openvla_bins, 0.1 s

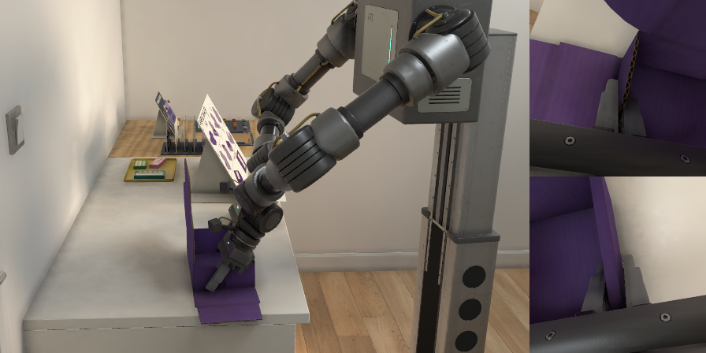R -113 176 1775, -59 79 15, -19 -32 93, 14. L -123 249 1573, -56 81 16, -19 -31 93, 3. Base. Camera 745, 1 -95 -31

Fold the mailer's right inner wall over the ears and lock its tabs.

129 128 128 128 128 128 32 128 128 128 128 128 128 1 128 128 128
